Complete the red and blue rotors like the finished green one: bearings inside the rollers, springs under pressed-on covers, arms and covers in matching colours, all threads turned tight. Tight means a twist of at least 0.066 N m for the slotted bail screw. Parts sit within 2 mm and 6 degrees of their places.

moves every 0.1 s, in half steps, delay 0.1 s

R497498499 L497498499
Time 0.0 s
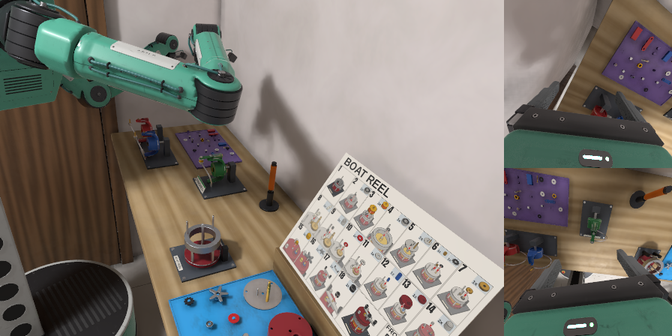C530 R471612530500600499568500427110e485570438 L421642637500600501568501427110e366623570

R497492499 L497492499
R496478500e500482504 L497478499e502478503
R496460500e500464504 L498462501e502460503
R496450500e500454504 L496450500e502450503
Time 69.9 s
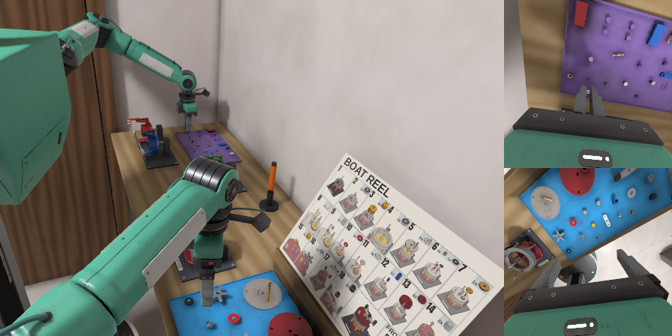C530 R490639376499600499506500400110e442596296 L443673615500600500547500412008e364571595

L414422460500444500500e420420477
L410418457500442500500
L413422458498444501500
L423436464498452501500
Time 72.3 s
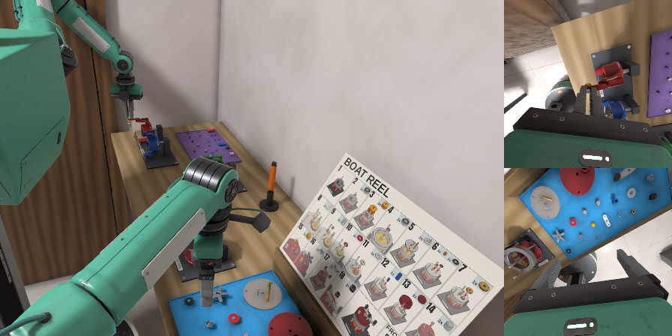C530 R490638376499600500506500400110e442596296 L390653591500600500600500499008e327532574

hold
hold
hold
hold
hold
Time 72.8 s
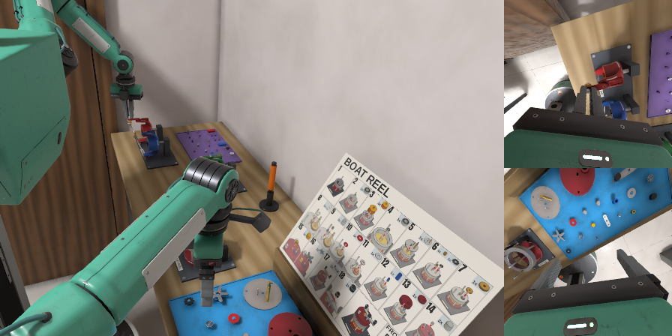C530 R490638376499600500506500400110e442596296 L390653591500600500600500499008e327532574

hold
L497500499
L496500498
L498502497
L498500497
L497500499
L496498500
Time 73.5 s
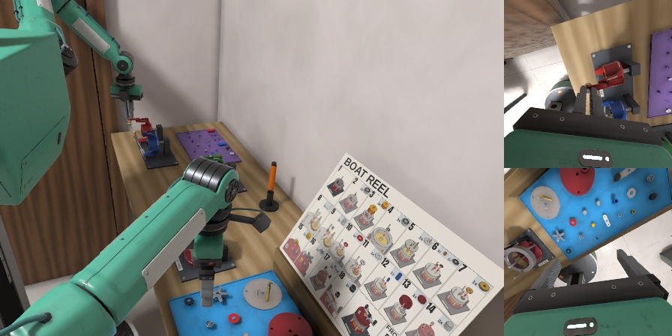C530 R490639376499600500506500400110e442596296 L390654591500600500600500499008e327532574

L497500502
hold
L498500501
L500502500
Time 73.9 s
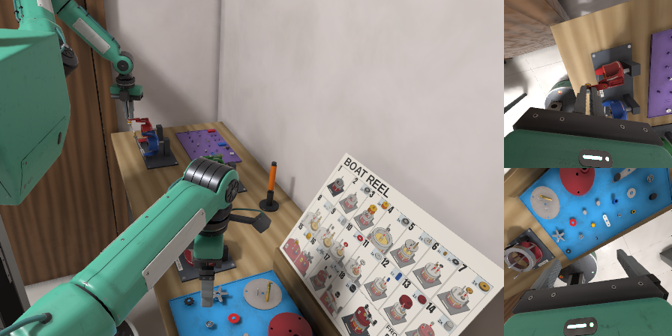C530 R490639376499600500506500400110e442596296 L390654591500600500600500499008e327532574

L499502498
L496502498
L497502499
hold
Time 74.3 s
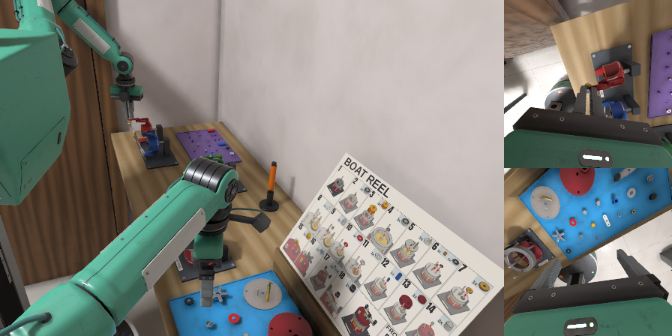C530 R490638376499600500506500400110e442596296 L390654591500600500600500499008e327532574

hold
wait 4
L497502499498514501500
L497502499498536501500
L497502499500568500500
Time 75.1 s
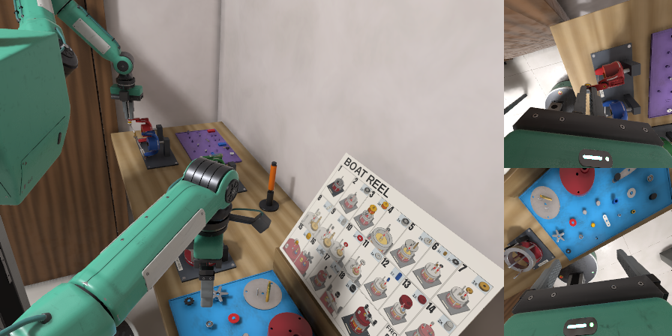C530 R490639376499600500506500400110e442596296 L390654591500600500600500496008e327532574

L497502499500596500500
L497502499500612500500
L497502499500616500500e492512502
L497502499500616500500
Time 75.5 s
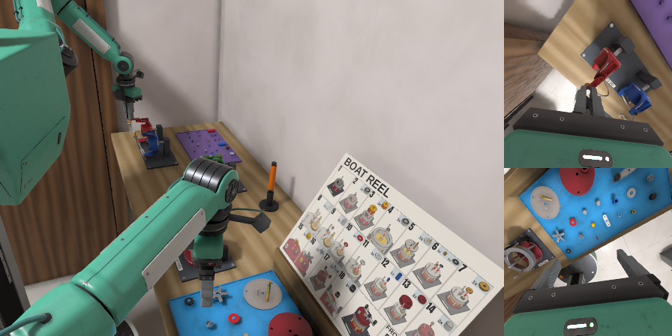C530 R490639376499600500506500400110e442596296 L390654591500600500580500440008e327533574

L496502500500616500500
L496502500501616502500
L496502500501616502500e495510503
L496502500500614500500
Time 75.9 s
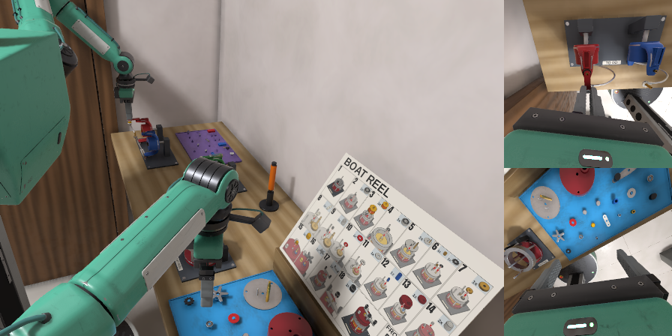C530 R490639375499600500506500400110e442596296 L390654591500600500510500400008e325535574

L496502500500616500500
L496502500500616500500
L497502502501616502500e497510502
L497502502501616502500
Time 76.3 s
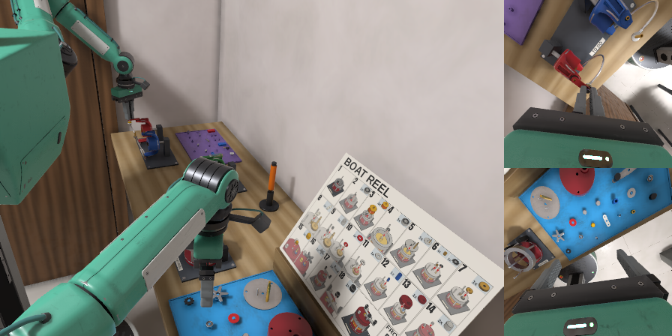C530 R490639375499600500506500400110e442596296 L390654591500600499434500425008e324536574

L497502502500616500500
L497502502500616500500
L497502502502618499500e496508500
L497502502502614499500
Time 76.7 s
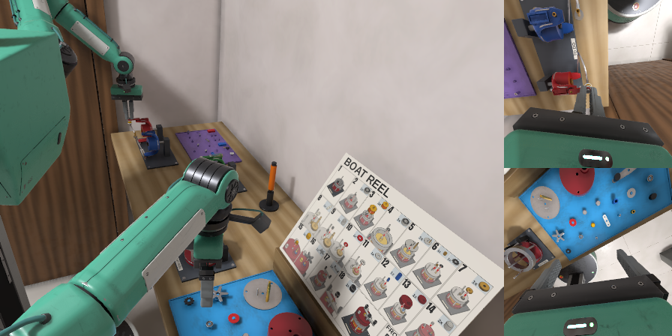C530 R490639375499600500506500400110e442596296 L390654591499600499400499497008e323537574

L497502502500614500500
L497502502500614500500e499508503
L498502501500606500510
L498500501500556500506
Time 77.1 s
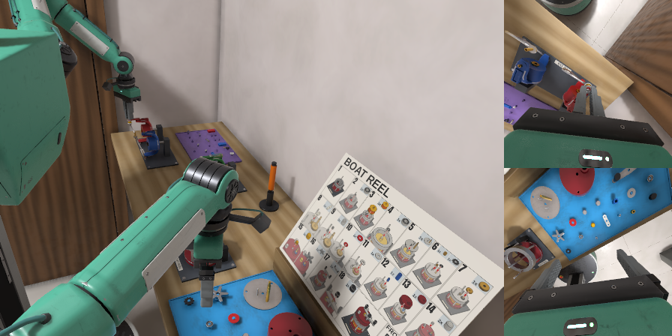C530 R490639375499600500506500400110e442596296 L390654591500600499429500571008e322538574

L497500499500496500500
L497498499502438499500e500500500
L499498498502402499500
L499498498500386500500
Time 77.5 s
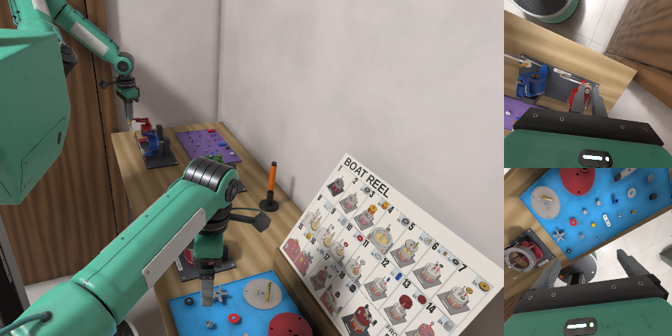C530 R490638376499600499506500400110e442596296 L390655591500600500434500575014e322538574

L499498498500382500500e505498501
L499498498500384500500
L496498498500382500500
L496498498500384500500e505496501
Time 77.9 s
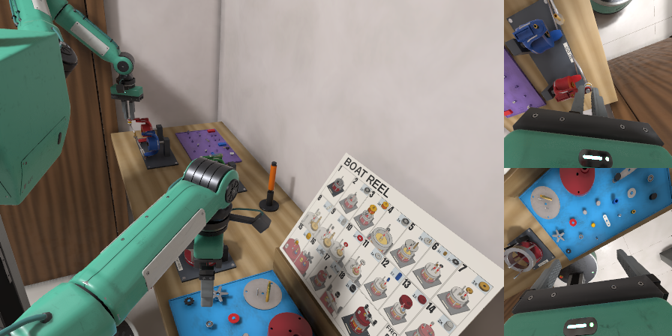C530 R490639376499600499506500400110e442596296 L390655591500600500400500502014e323538574

L499498498500384500500
L499498498500384500500
L499498498500382500500e508494502
L499498498500384500500
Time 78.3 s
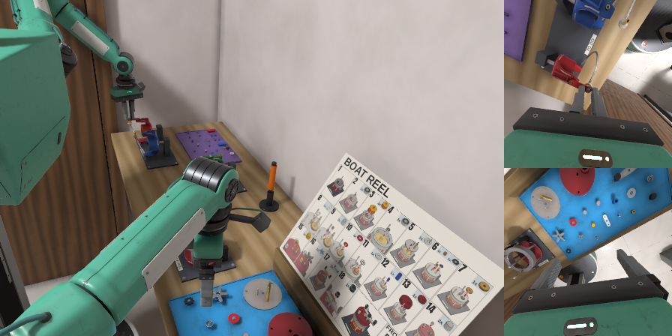C530 R490638376499600500506500400110e442596296 L390655591500600500432499427014e324536574

L499498498500384500500e504498502
L497498499500384500500
L497498499500382500500
L497498499500384500500e510496501
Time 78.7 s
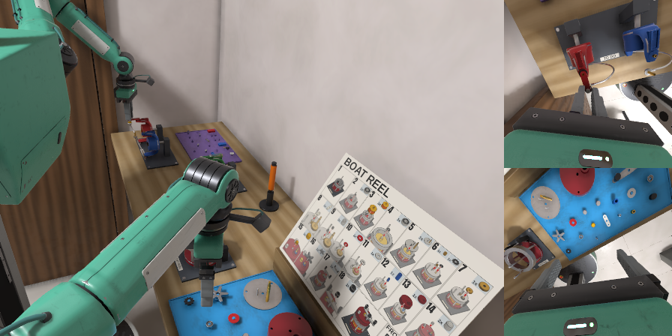C530 R490638376499600500506500400110e442596296 L390655591500600499509499400014e325535574

L499498498500384500500
L499498498502382499500e507494500
L499498498500384500500
L497498499500384500500e508496502
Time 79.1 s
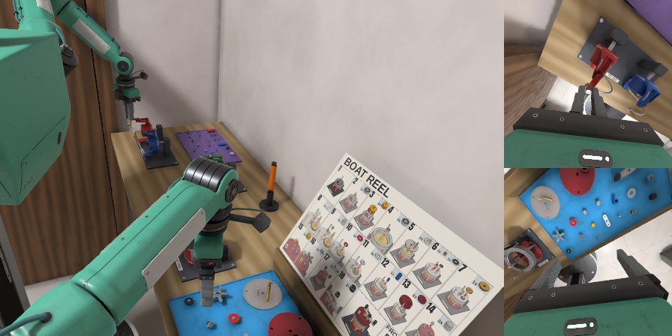C530 R490639376499600500506500400110e442596296 L390655591500600500580500440014e326533574

L497500499500384500500
L499498498502384499500
L499498498500384500500e510494501
L499498498500382500500
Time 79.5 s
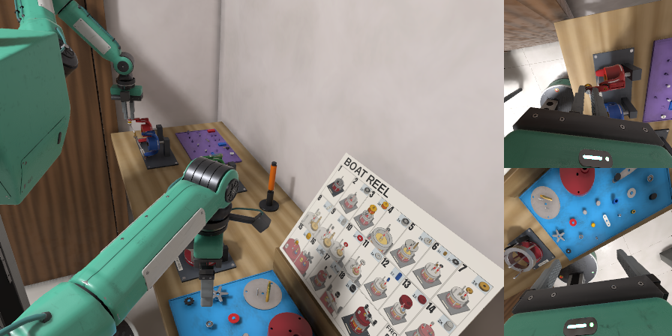C530 R490638376499600499506500400110e442596296 L390655591500600500598500518014e328532575

L499498498500382500500
L496498498502384499500e510492501
L497498499502400499500
L499498498500474500500
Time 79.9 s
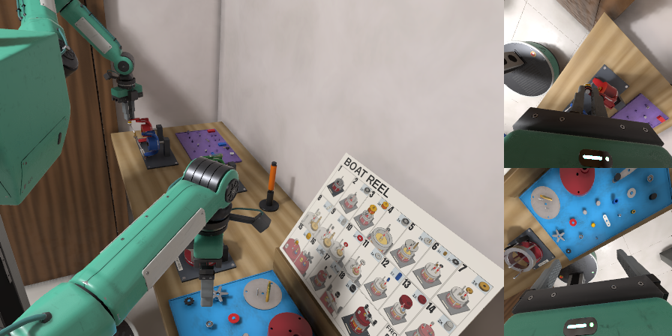C530 R490638376499600500506500400110e442596296 L390655591499600500552501586014e331530575

L499498498500556500486
L499498498500602500500
L497498499500612500500e488510500
L497498499500610500500
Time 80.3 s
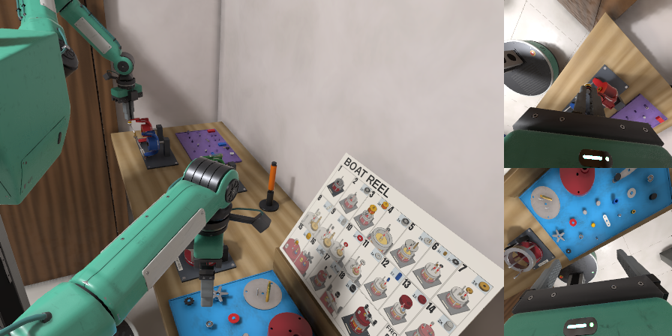C530 R490639376499600500506500400110e442596296 L390655591499600500567501574008e330530575

L497498499500610500500
L497498499500612500500e488512500
L497498499500612500500
L497498499500610500500
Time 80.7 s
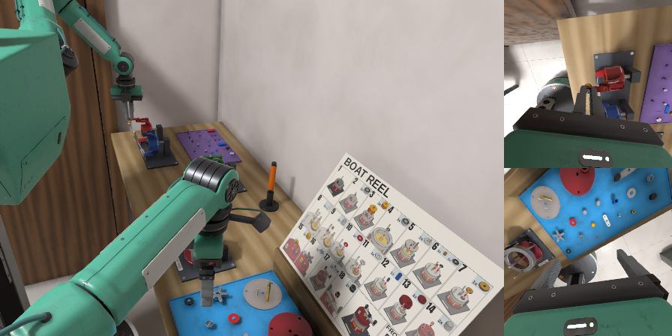C530 R490639376499600500506500400110e442596296 L390655591499600500599500514008e328532574

L497498499500610500500
L497498499500610500500e491510501
L497498499500610500500
L497498499501610502500
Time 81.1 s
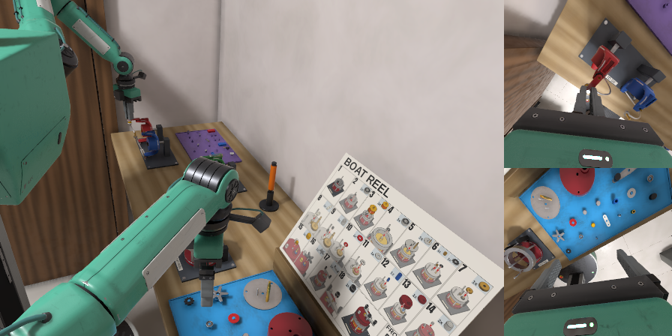C530 R490639376499600500506500400110e442596296 L390655591500600500573500431008e326534574

L497498499501612502500
L497498499500612500500e494510501
L497498499500610500500
L496498500500610500500
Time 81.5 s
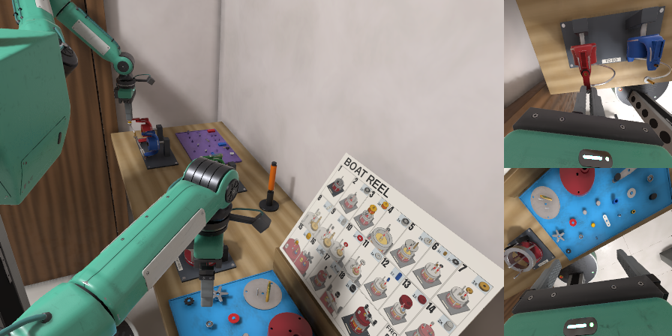C530 R490639376499600500506500400110e442596296 L390655591500600500502500400008e325535574

L496498500500612500500e496508500
L496498500501612502500
L496498500503610501500
L496498500502610499500e497504499
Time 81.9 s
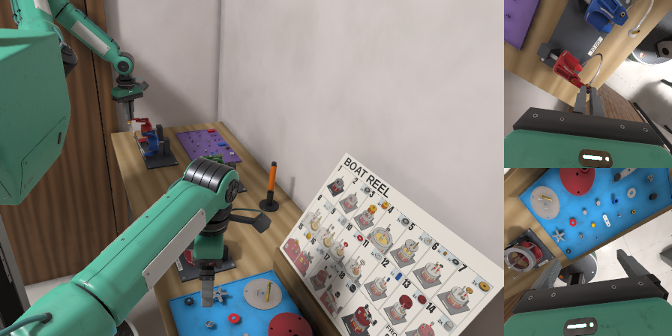C530 R490639376499600500506500400110e442596296 L390655591500600499429499429008e324537574

L497498499500612500500
L497498499500610500500e496508500
L497498499500612500500
L496498500500612500500
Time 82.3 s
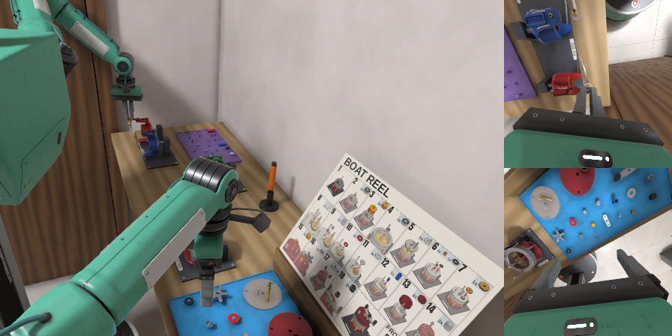C530 R490639376499600500506500400110e442596296 L390655591500600500400500501008e323537574

L496498500500612500500e498504501
L496498500500612500500
L497498499500602500500
L497498499500566500500
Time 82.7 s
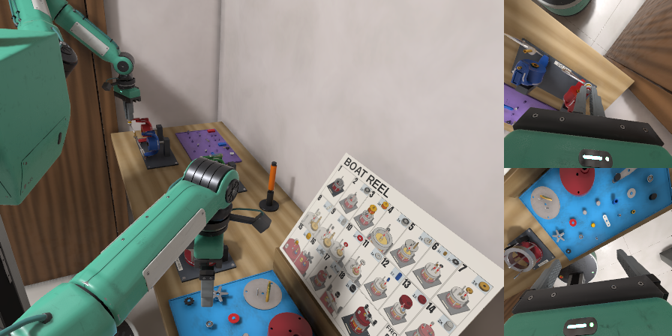C530 R490639376499600500506500400110e442596296 L390655591500600499431500573008e322538574

hold
hold
hold
L497498499502454499510e500502500
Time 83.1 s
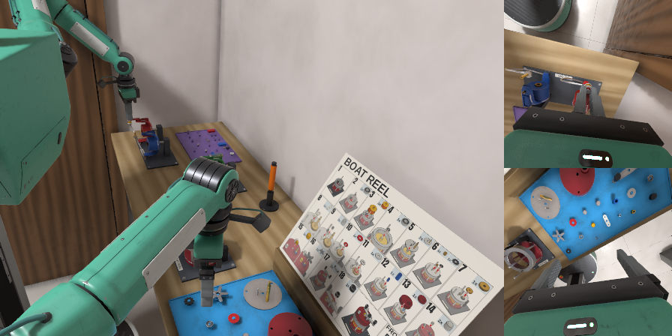C530 R490639376499600500506500400110e442596296 L390655591500600499455501589008e322538574

L497498499503408501506
L497498499500388500500e503500501
L499498498500386500500
L499498498500386500500e504500502
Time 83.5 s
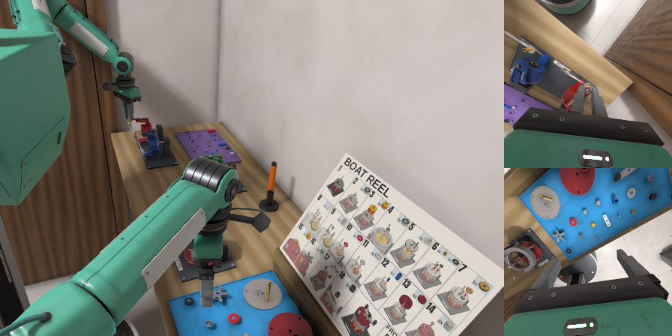C530 R490638376499600500506500400110e442596296 L390655591500600500417500555014e322538574

L499498498500386500500
L497498499500386500500
L497498499500384500500e505496501
L499498498500386500500
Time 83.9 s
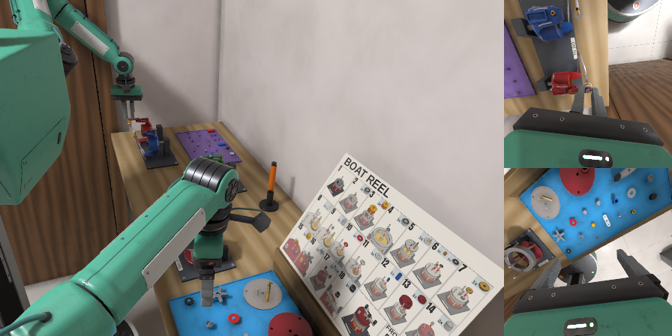C530 R490638376499600500506500400110e442596296 L390655591500600500403500477014e323537574

L499498498502386499500
L499498498500388500500e505496501
L499498498500384500500
L499498498500384500500e505498501
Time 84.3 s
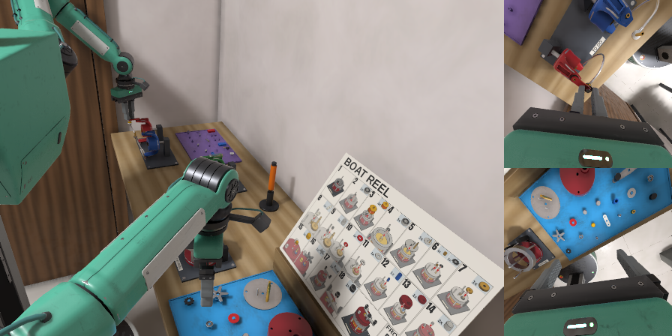C530 R490639376499600500506500400110e442596296 L390655591500600500441500419014e324536574

L497498499500384500500
L497498499500386500500
L497498499500386500500e505496501
L499498498500386500500
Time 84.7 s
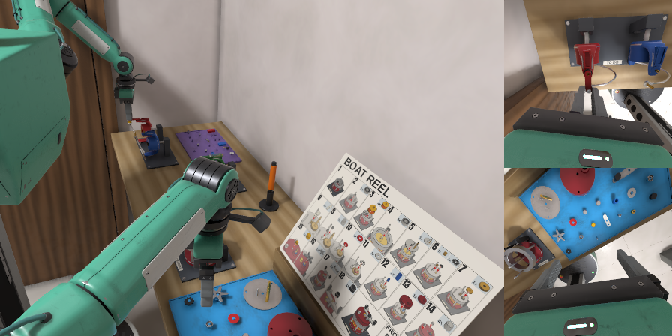C530 R490638376499600500506500400110e442596296 L390655591500600500530500404014e325534574

L499498498500386500500
L499498498500386500500e508494502
L499498498502386499500
L497498499502386499500
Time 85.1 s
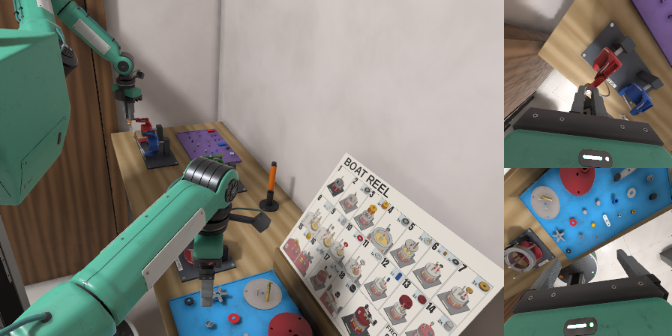C530 R490638376499600500506500400110e442596296 L390655591499600499590500457014e327533574

L496498498500384500500e507494500
L499498498500384500500
L499498498500386500500
L499498498502386499500e510492501
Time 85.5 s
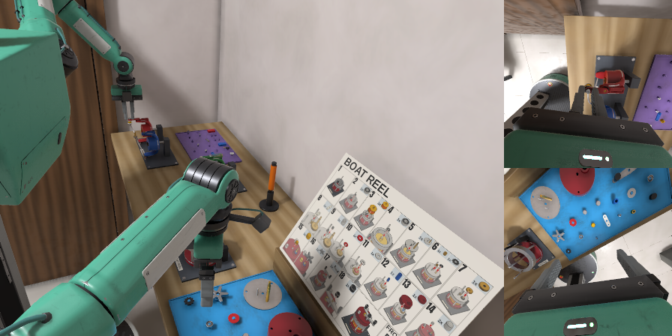C530 R490639376499600500506500400110e442596296 L390655591499600500593501537014e328532574

L499498498502388499500
L497498499500386500500
L497498499500400500500
L499498498500476500500
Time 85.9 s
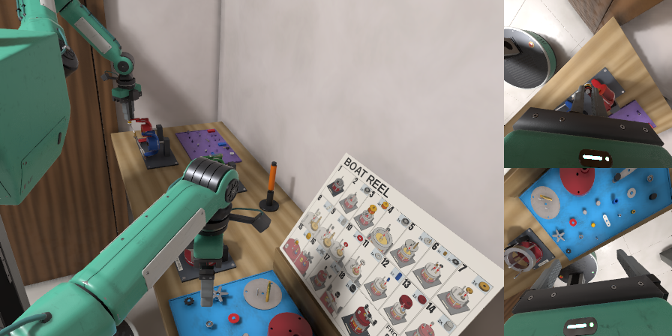C530 R490638376499600500506500400110e442596296 L390655591499600500537501593014e331530575

L499498498500560500486e489510502
L497498499500604500500
L497498499499614498500
L497498499499614498500
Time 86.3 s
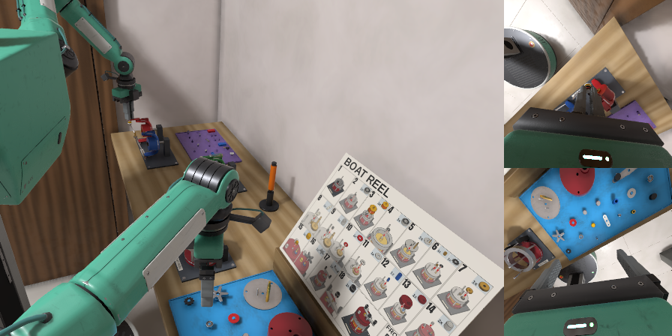C530 R490638376499600500506500400110e442596296 L390655591499600500555501583008e330530575

L497498499500616500500
L497498499500616500500e491510501
L497498499500614500500
L497498499500612500500
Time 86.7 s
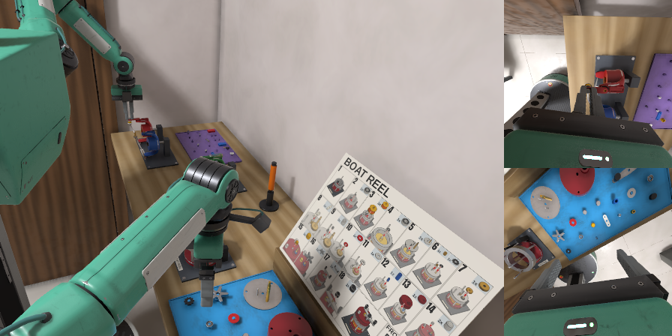C530 R490639376499600500506500400110e442596296 L390655591500600499599501516008e328532575

L497498499500614500500e491512501
L497498499500616500500
L497498499500616500500
L497498499500614500500
